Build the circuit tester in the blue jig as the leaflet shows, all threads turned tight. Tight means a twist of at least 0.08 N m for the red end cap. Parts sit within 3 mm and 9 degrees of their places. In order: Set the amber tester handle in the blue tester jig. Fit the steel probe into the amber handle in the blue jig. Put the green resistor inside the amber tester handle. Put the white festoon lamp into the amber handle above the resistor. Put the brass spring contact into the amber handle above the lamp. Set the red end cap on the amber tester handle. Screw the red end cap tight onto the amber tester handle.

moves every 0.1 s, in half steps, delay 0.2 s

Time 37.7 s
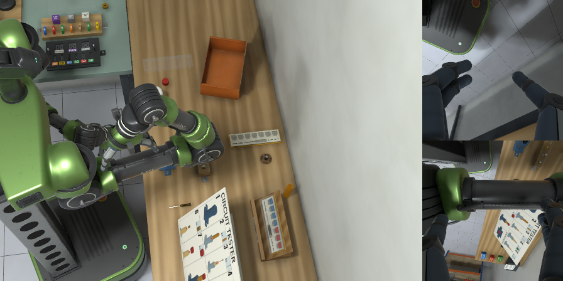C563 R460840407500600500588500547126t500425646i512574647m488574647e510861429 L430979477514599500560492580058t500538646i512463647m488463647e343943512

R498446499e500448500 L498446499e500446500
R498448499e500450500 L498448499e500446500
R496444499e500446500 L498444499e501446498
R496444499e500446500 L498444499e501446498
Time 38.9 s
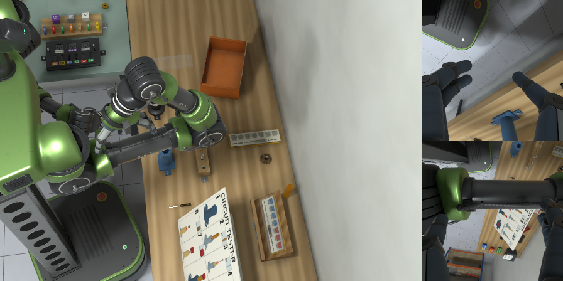C563 R460813407500600500588500547126t500425646i512574647m488574647e510835429 L429952477514599500560492580058t500538646i512463647m488463647e343916512

R498444499e500446500 L498444499e501446498
R498444499e500446500 L498444499e501446498
R498444499e500446500 L498444499e501446498
R496446499e500448500 L498446499e501446498
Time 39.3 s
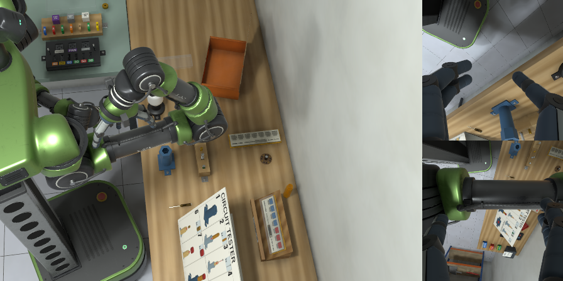C563 R460804407500600500588500547126t500425646i512574647m488574647e510826429 L429943477514599500560492580058t500538646i512463647m488463647e343907512

R496448499e500450500 L498448499e501446498
R496446499e500448500 L498446499e501446498
R496446499e500448500 L498446499e501446498
R498444499e500446500 L498444499e501446498
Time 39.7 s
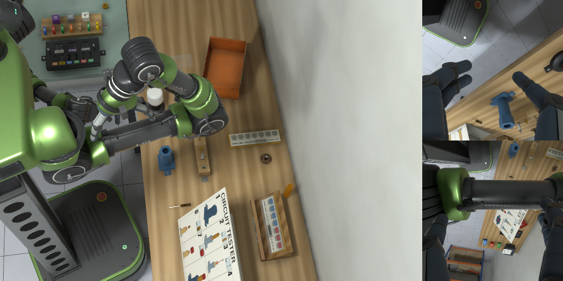C563 R460795407500600500588500547126t500425646i512574647m488574647e510817429 L429934477514599500560492580058t500538646i512463647m488463647e343898512

R498446499e500448500 L498446499e501446498
R498446499e500448500 L498446499e501446498
R496448499e500450500 L498448499e500446500
R496452499e500454500 L498452499e500446500
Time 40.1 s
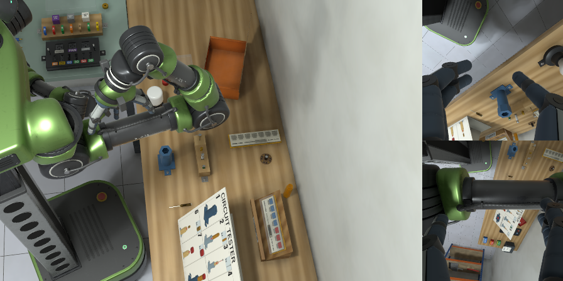C563 R460786407500600500588500547126t500425646i512574647m488574647e510808429 L430926477514599500560492580058t500538646i512463647m488463647e343890512

R496458499e500460500 L498458499e500446500
R496466499e500468500 L498464499e500454500
R496474499 L498474499e500468500
R498482499 L498482499e500482500
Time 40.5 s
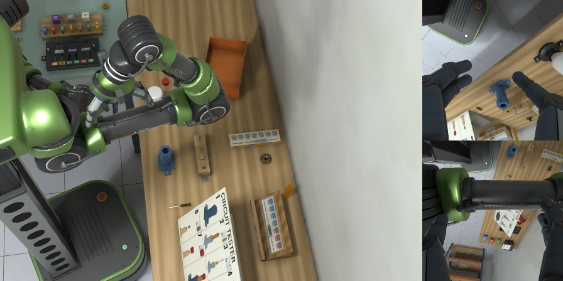C563 R460779407500600500588500547126t500425646i512574647m488574647e510801429 L430918477514599500560492580058t500538646i512463647m488463647e343881512

hold
R498494499
hold
hold
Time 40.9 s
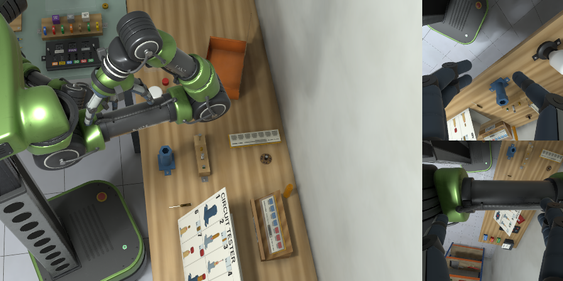C563 R460777407500600500588500547126t500425646i512574647m488574647e510799429 L430916477514599500560492580058t500538646i512463647m488463647e342879512

R519510484482490512500t500507500i500493500m500493500
R543522467464480525500t500512500i500488500m500488500
R572536460449470536500t500511500i500489500m500489500
R590546456444462538500t500510499i500490499m500490499
R606556460444454538500t500511500i500489500m500489500
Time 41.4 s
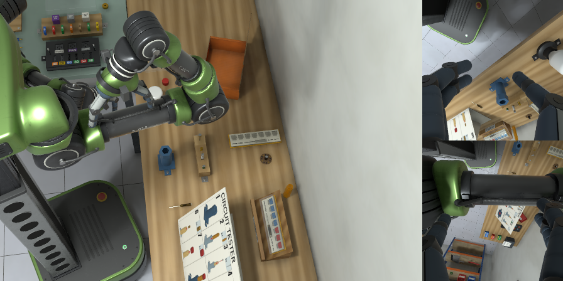C563 R464779404492599488585513552112t500434646i512564647m488564647e508811430 L429916477514599500560492580058t500538646i512463647m488463647e343879512

R615564464447448537500t500511500i500489500m500489500
R621572472452444535500t500512500i500488500m500488500
R623578478458442531500t500511500i500489500m500489500
R624586486466442525500t500511500i500489500m500489500
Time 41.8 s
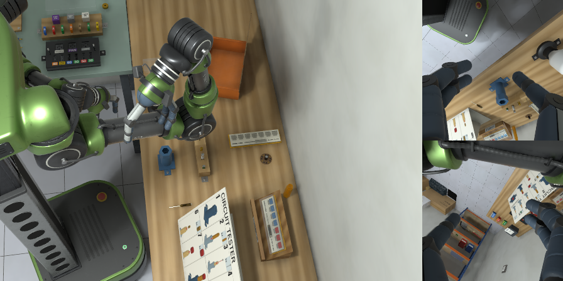C563 R482788396478587455563548561086t500447646i512551647m488551647e497837429 L430916477514599500560492580058t500538646i512463647m488463647e343879512

R623592495474442522500t500501500i500499500m500499500
R620598502481444521500t500504500i500497500m500497500
R617602508486446518500t500503500i500497500m500497500
R611606512492448516500t500505500i500495500m500495500
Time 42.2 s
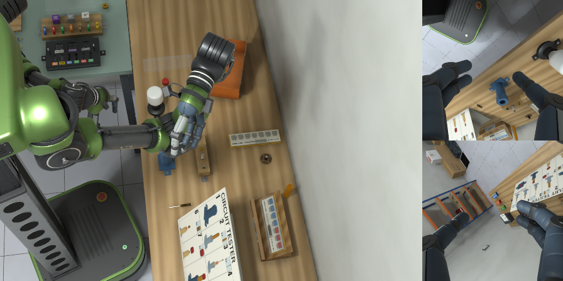C563 R502802394483572433533568565068t500456646i512542647m488542647e485854426 L430916477514599500560492580058t500538646i512463647m488463647e343879512

R606608516496450516500t500501500i500500499m500500499
R600612520501452513500t500504499i500497499m500497499
R596614523504454512500t500503500i500497500m500497500
R593618526508456512500t500503499
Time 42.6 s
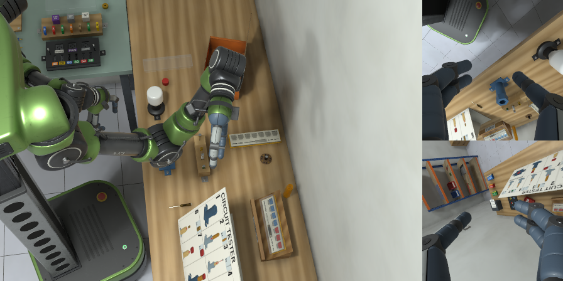C563 R521819396496567426506574567061t500460646i512539646m488539646e476863423 L430916477514599500560492580058t500538646i512463647m488463647e343879512

R590620529511458511500t500501500
R584624531513460510500
R580624532516462508500
R576626532519464507500
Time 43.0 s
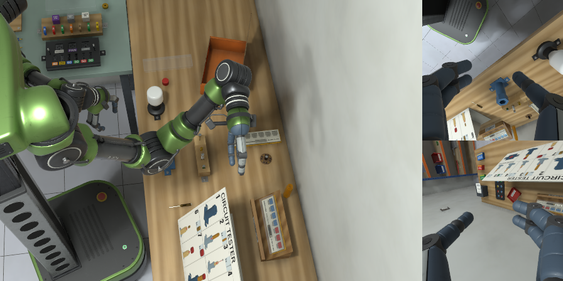C563 R537839400508570429484571569055t500464645i512536647m488536647e471868420 L430916477514599500560492580058t500538646i512463647m488463647e343879512

R573628533521466506500
R570630534524468505500
R568630533526470506500
R566630535528474505500
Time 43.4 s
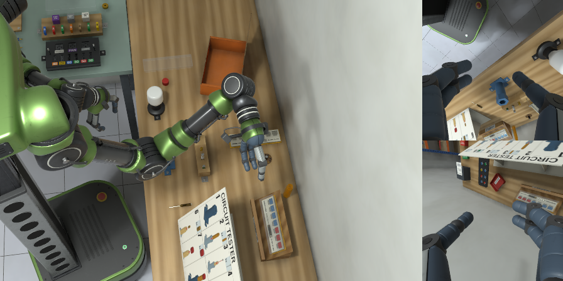C563 R550860406518577439467563570055t500463645i512536647m488536647e467871417 L430916477514599500560492580058t500538646i512463647m488463647e343879512

R566630535532476502500
R564632534534478501500
R562634533537480499500
R560634534541482499500
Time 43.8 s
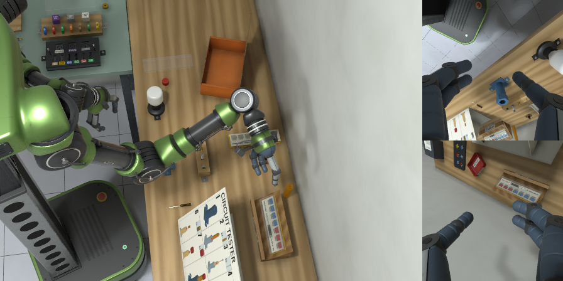C563 R561883412523586454455551573055t500463645i512536647m488536647e467872415 L430916477514599500560492580058t500538646i512463647m488463647e343879512

R558634534545486496500
R556632533550490494500
R554630532552494493500
R548620530555498492500
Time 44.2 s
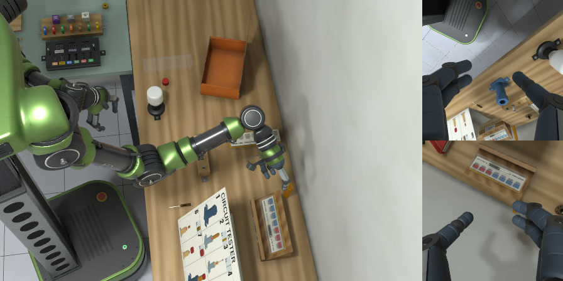C563 R571906418526594476448534578055t500463645i512536647m488536647e468872412 L430916477514599500560492580058t500538646i512463647m488463647e343879512

R544606526553502491500
R535588520549506491500
R528570517542508493500
R517544511528506494500
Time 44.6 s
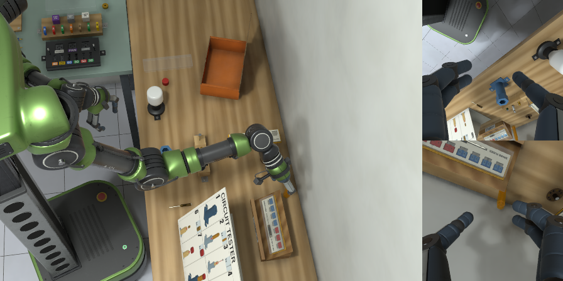C563 R579926423530595504448512584055t500463645i512536647m488536647e471871409 L430916477514599500560492580058t500538646i512463647m488463647e343879512

R509520506
hold
R500498500503500499500
hold
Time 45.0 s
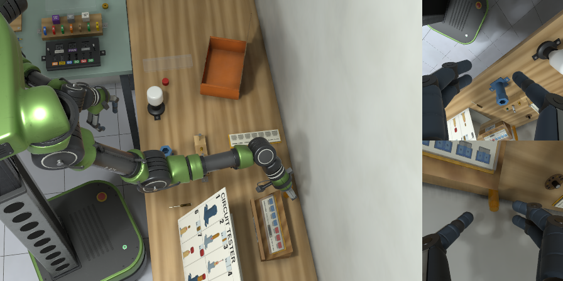C563 R582934426533593518451500587055t500463645i512536647m488536647e473870408 L430916477514599500560492580058t500538646i512463647m488463647e343879512

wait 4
R496496499
hold
hold
hold
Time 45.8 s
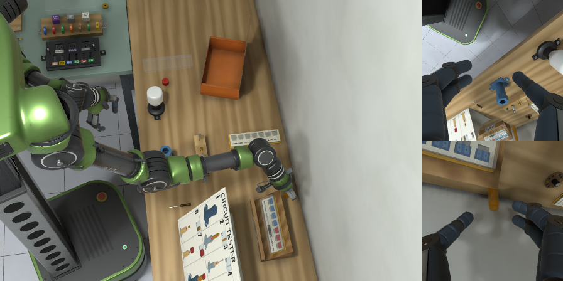C563 R582933426533593519451500587055t500463645i512536647m488536647e473870408 L430916477514599500560492580058t500538646i512463647m488463647e343879512

R505516504500498500500t500504500i500496500m500496500
R512536507t500505500i500495500m500495500
R520552510500498500500t500505500i500495500m500495500 L498500499
R521558513t500505500i500495500m500495500
R519554512t500505500i500495500m500495500
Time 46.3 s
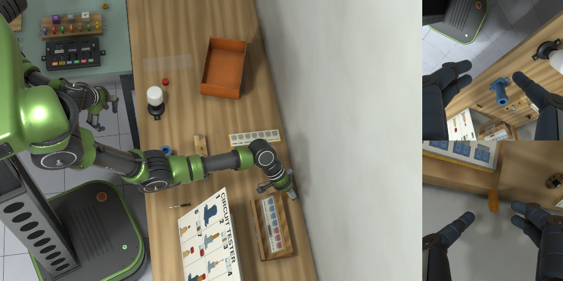C563 R584937426533593519450500587048t500467645i512532647m488532647e476868408 L430916477514599500560492580058t500538646i512463647m488463647e343879512

R513546510t500505500i500495500m500495500
R507530505t500505500i500495500m500495500
R501514503t500505500i500495500m500495500
Rt500505500i500495500m500495500
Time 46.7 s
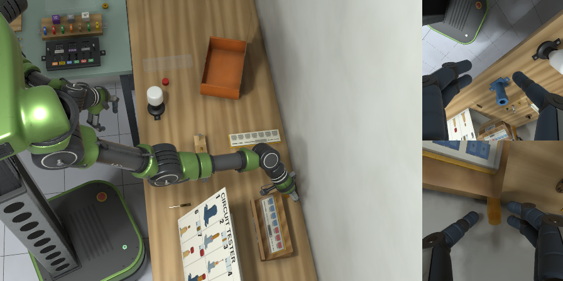C563 R587946428532593519450500586036t500473645i512527647m488527647e483862411 L430916477514599500560492580058t500538646i512463647m488463647e343879512

Rt500505500i500495500m500495500
Rt500505500i500495500m500495500
Rt500505500i500495500m500495500
Rt500505500i500495500m500495500
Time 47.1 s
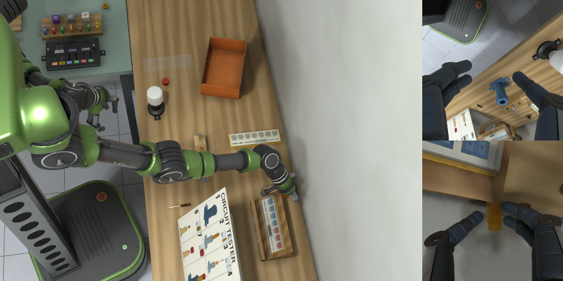C563 R587947428532593519450500586024t500479645i512521647m488521647e484861411 L430916477514599500560492580058t500538646i512463647m488463647e343879512

Rt500505500i500495500m500495500
Rt500499500i500499500m500495500
Rt500502499i500498499m500499499
Rt500505498i500496498m500497498
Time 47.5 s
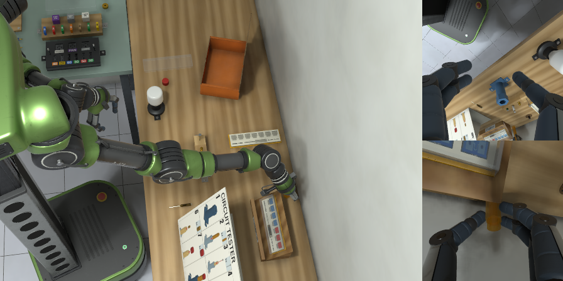C563 R587947428532593519450500586016t500483646i512517647m488516647e484861411 L430916477514599500560492580058t500538646i512463647m488463647e343879512

Rt500508497i500495498
Rm500497499
Rt500506498
Ri500494498m500497499
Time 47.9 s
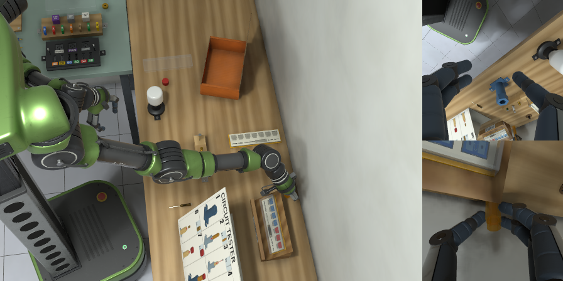C563 R587947428532593519450500586014t500484645i512517647m488515646e484861411 L430916477514599500560492580058t500538646i512463647m488463647e343879512

hold
hold
R493470506500498500500i500493498m500496499
R483448515500496500500
R455450543500490500500t500506498
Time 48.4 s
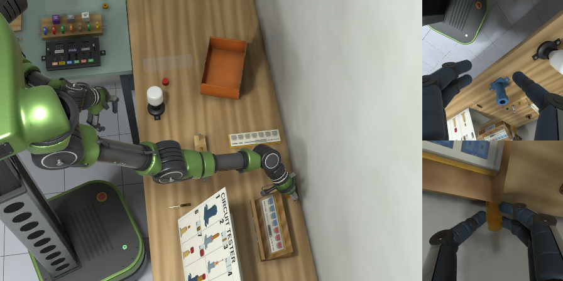C563 R587947428532593519450500586014t500484645i512517647m488515646e483861411 L430916477514599500560492580058t500538646i512463647m488463647e343879512

R427468570498486499500
R405482587498482499500t500507498i500493498
R395484592499480497500i500492497m500495498
R386480586500478500500
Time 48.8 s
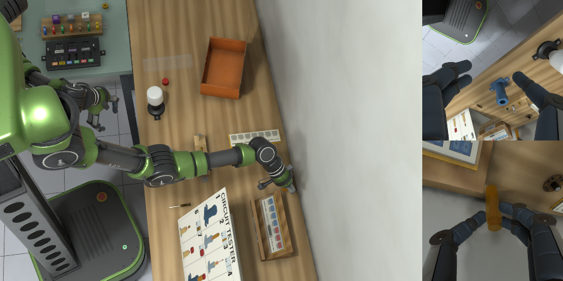C563 R580940436531593520445500584014t500484645i512517647m488514646e471870412 L430916477514599500560492580058t500538646i512463647m488463647e343879512

R382474580500478500500
R380466571500478500500m500496499
R378460564500478500500
R375456556500480500500
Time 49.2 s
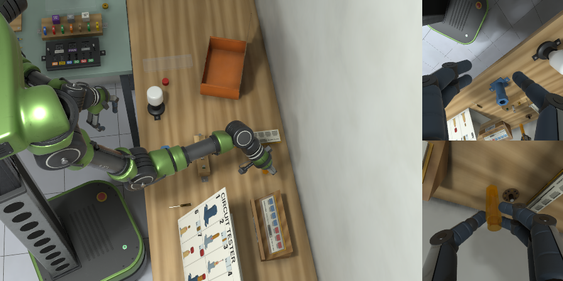C563 R562937450529593523435501576014t500484645i512517646m488514646e455878411 L430916477514599500560492580058t500538646i512463647m488463647e343879512

R373454549500480500500
R370452541500478500500
R369450532502478501500
R368450525502478501500
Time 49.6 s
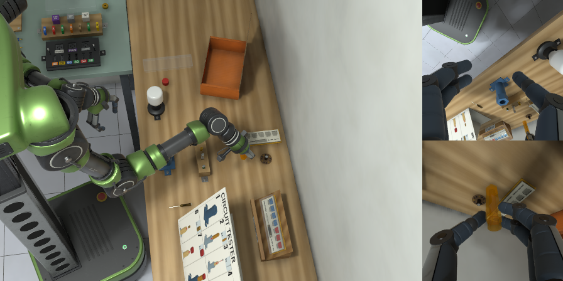C563 R541930460527593526427502568014t500484645i512517646m488514646e441883407 L430916477514599500560492580058t500538646i512463647m488463647e343879512

R366452518502478501500
R363460508501476503500
R362466501501476503500
R361478492501476503500
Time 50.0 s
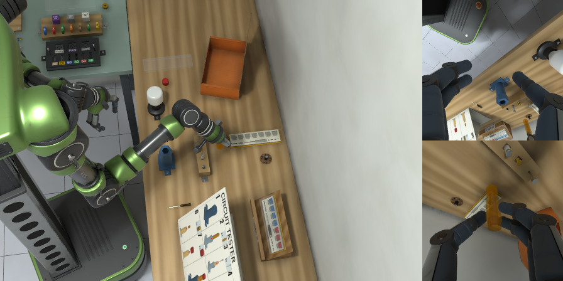C563 R520922464524593530419502559014t500484645i512517646m488514646e428885399 L430916477514599500560492580058t500538646i512463647m488463647e343879512

R361486486501476503500
R371498479501476503500
R384504473501478503500
R401510474499480502500
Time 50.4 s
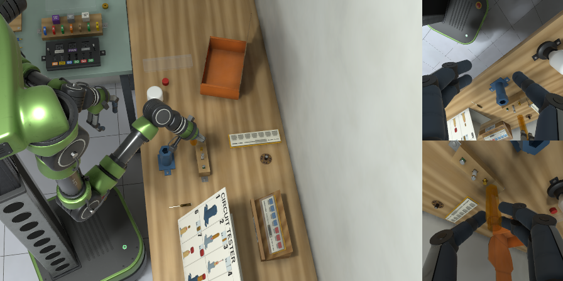C563 R497918463519593533412501547014t500484645i512517646m488514646e417885386 L430916477514599500560492580058t500538646i512463647m488463647e343879512

R422512475499484502500
R450508485
R476504490502494501500
hold
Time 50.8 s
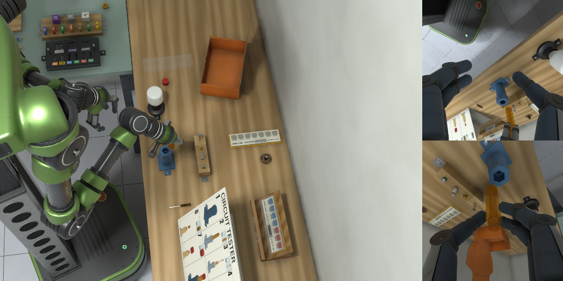C563 R481920459514593534407501537014t500484645i512517646m488514646e411883374 L429916477514599500560492580058t500538646i512463647m488463647e343879512

R496500499
hold
hold
hold
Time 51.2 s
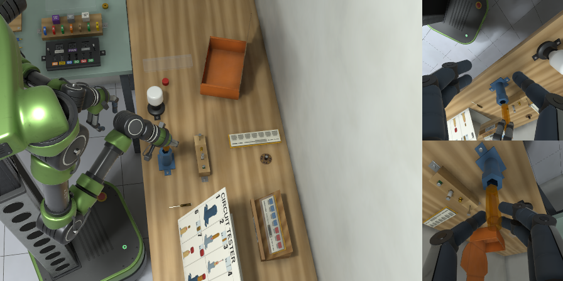C563 R479920459514593535407500536014t500484645i512517646m488514646e410882373 L430916477514599500560492580058t500538646i512463647m488463647e343879512

R499504502493508506500
R500508504487514510500
R500514504486514509500
R501516503489510506500
R500520500
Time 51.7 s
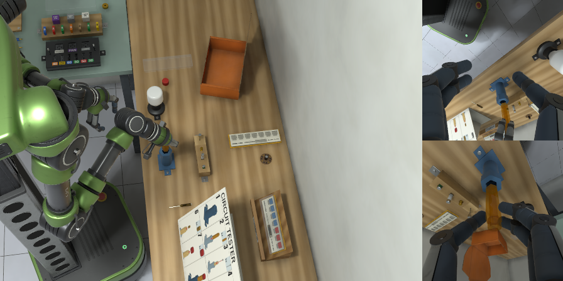C563 R479921459512595530409498541014t500484645i512517646m488514646e413884377 L429916477514599500560492580058t500538646i512463647m488463647e343879512

R498520499
R498524499
R499528497
R498528499
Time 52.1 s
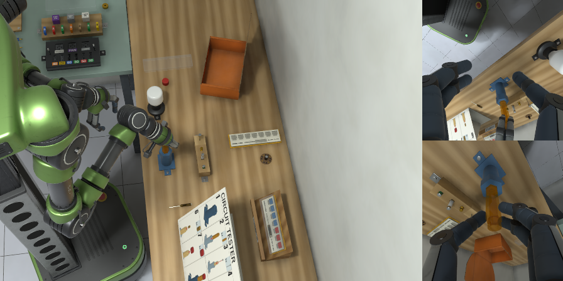C563 R479925459511596527410498543014t500484645i512517646m488514646e414884378 L430916477514599500560492580058t500538646i512463647m488463647e343879512

R498522499
R498514499
hold
hold
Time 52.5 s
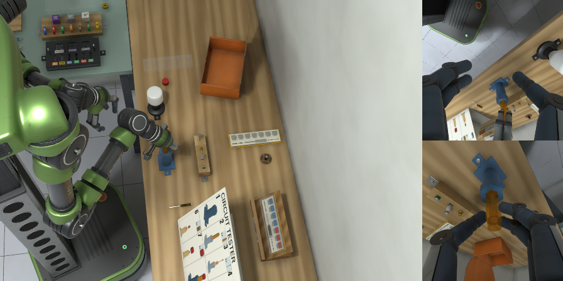C563 R479929459511596527410498543014t500484645i512517646m488514646e414884378 L430916477514599500560492580058t500538646i512463647m488463647e343879512

hold
Rt500506498i500494498m500497499 Lt500496500i500504500m500504500
Rt500502500i500498500m500499500 Lt500488500i500512500m500512500
Rt500499500i500501500m500501500 Lt500488500i500512500m500512500
Rt500498500i500502500m500502500 Lt500496500i500504500m500504500
Rt500497500i500503500m500503500 Lt500495498i500504499m500504499
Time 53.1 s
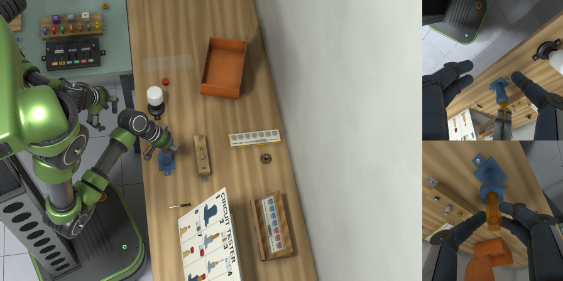C563 R479929459511596527410498543015t500484645i512517647m488515646e413884378 L429916477514599500560492580044t500530646i512469647m488469647e343879512

Rt500496500i500504500m500505500 Lt500497500i500504500m500504500
Rt500488500i500511500m500512500 Lt500497500i500502500m500502500
Ri500509500m500511500 Lt500495499i500504499m500504499
Lt500499500i500501500m500501500
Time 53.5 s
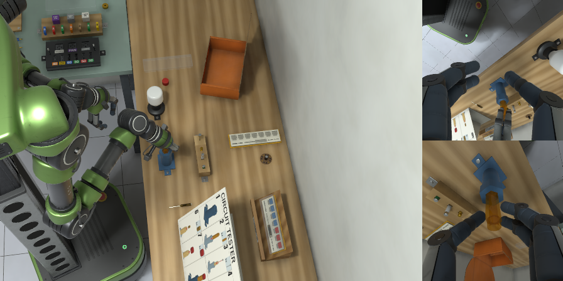C563 R479929459511596527410498543023t500480645i512521647m488519646e413884378 L429916477514599500560492580033t500525645i512475646m488475646e343879512

Lt500497499i500503499m500503499
Lt500500501i500500501m500500501
Rm500501500 Lt500497500i500502500m500502500
R500494500 Lt500502501i500500501m500500501
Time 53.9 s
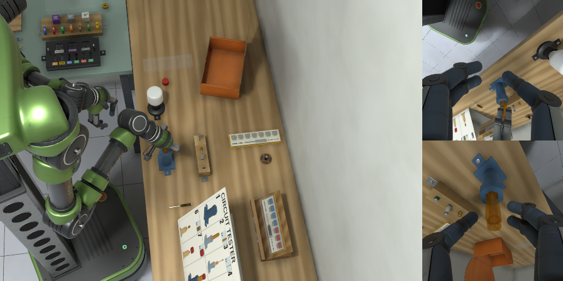C563 R479929459511596527410498543041t500470645i512529647m488528646e413884378 L429916477514599500560492580027t500521645i512478646m488478646e343879512

R500472500
R500444494
R507428472499506502500
R514426443496514505500 L503500499
R520442411493522506500 L528502500
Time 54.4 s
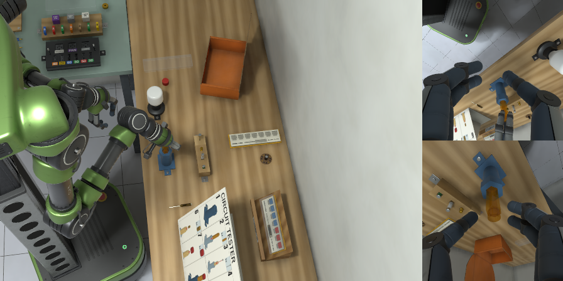C563 R479922458511596527410498543041t500470645i512529647m488529646e413884378 L430916477514599500560492580029t500523646i512477647m488477647e343879512

R526458390491526507500 L560506500501500503500
R529472376490528509500 L594514501500498504500
R532478371490530509500 L618520501500498504500
R532480371490530509500 L632526503500498506500
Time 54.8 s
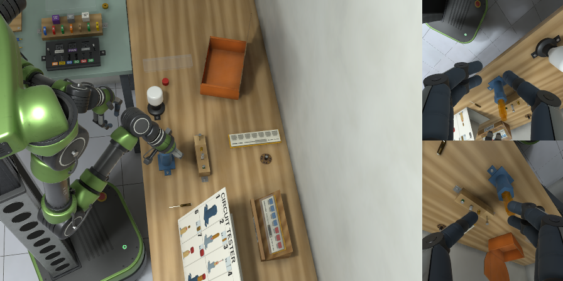C563 R483914442510597522417497555041t500470645i512529647m488529646e408883377 L437917477512599500560493580029t500523646i512477647m488477647e347881506

R532480371488532508500 L636530504502498507500
R532480371487532510500 L637532507
R532480371487532510500 L635534506500500504500
R531480372488530508500 L633534505500500504500
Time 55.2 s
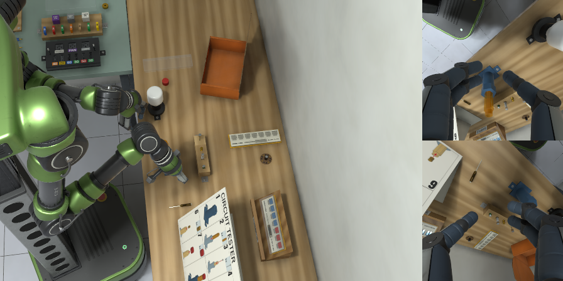C563 R489911421508599515428495569041t500470645i512529647m488529646e402882381 L459922477508600500559495580029t500523646i512477647m488477647e365885494

R531480372488530508500 L633536505500498506500
R532480371488530508500 L634538503
R531480372488530508500 L631540505500498504500
R528482380488528508500 L625542504500498504500
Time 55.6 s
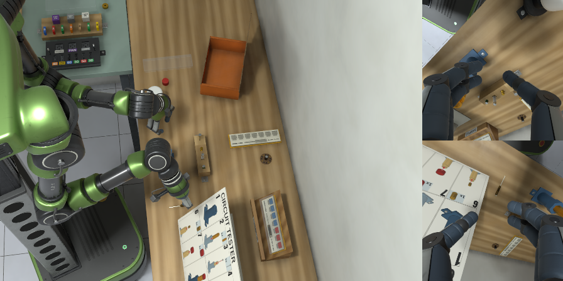C563 R494908400505600508441496580041t500470645i512529647m488529646e404883389 L482929478504600500559497581029t500523646i512477647m488477647e386884487

R525484394489526506500 L617544503500498504500
R521486409491522507500 L597546504500500504500
R516488427491518505500 L575548502
R509490454 L544548502499500502500
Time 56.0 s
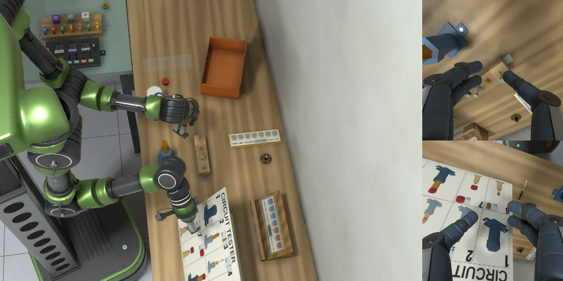C563 R499905381501600503454498589041t500470645i512529647m488529646e411885393 L502936479501600500558499581029t500523646i512477647m488477647e407878483

R502494477 L521544502
L506530502
hold
hold
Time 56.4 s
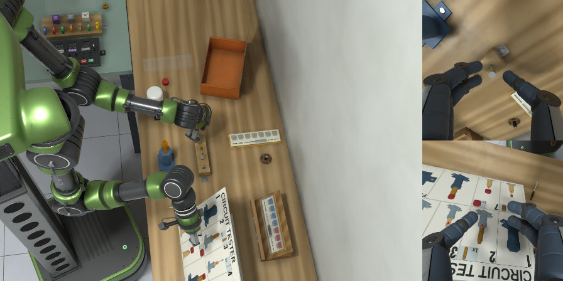C563 R501904375500600500458499591041t500470645i512529647m488529646e415885394 L508944479499600500558500581029t500523646i512477647m488477647e414875482

hold
hold
hold
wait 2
L495498502
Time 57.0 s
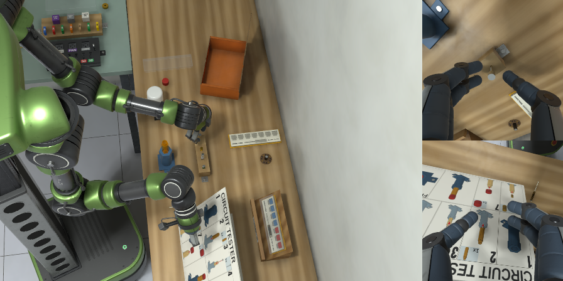C563 R501904375500600500458500591041t500470645i512529647m488529646e415885394 L508945479500600500558500581029t500523646i512477647m488477647e414875482

hold
hold
L497498501
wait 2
L497502501
L496504500
hold
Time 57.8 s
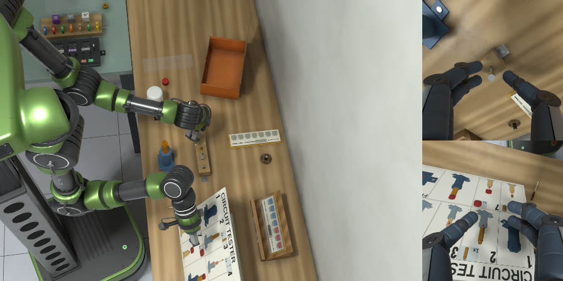C563 R501904375500600500458500591041t500470645i512529647m488529646e415885394 L508944479500600500558500581029t500523646i512477647m488477647e414875482

hold
L497500501
hold
hold
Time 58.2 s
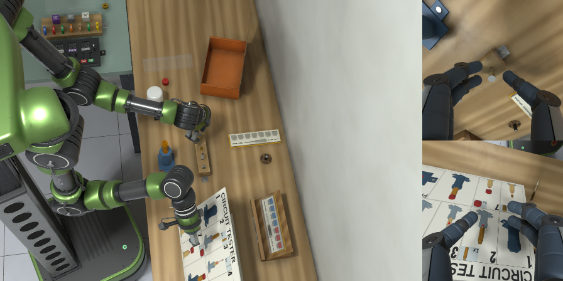C563 R501904375500600500458500591041t500470645i512529647m488529646e415885394 L508945479500600500558500581029t500523646i512477647m488477647e414875482

hold
Lt500497502i500496500m500503501
hold
Lt500496501i500496500
Lt500493499i500496500m500504500
Lt500493499i500496500m500504500
Lt500493499i500496500m500504500
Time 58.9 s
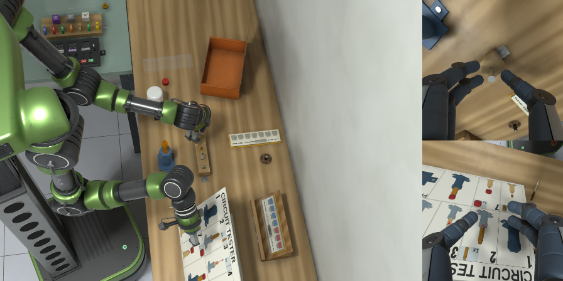C563 R501904375500600500458500591041t500470645i512529647m488529646e415885394 L508945479500600500558500581025t500519647i512473647m488481648e414875482

Lt500495499i500496500m500504500
Lm500505499
Lm500505499
Lm500505499
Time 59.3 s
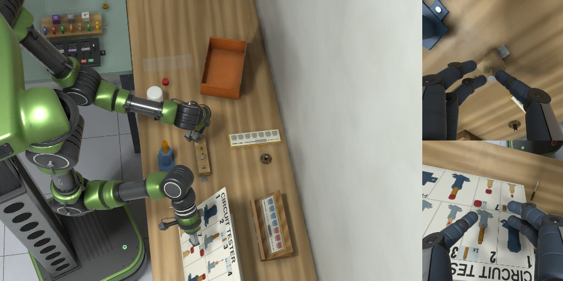C563 R501904375500600500458500591041t500470645i512529647m488529646e415885394 L508945479500600500558500581018t500512646i512468647m488486648e414875482

Lm500504499
Lt500498499m500505499
Lm500506499
Lt500497499m500506498
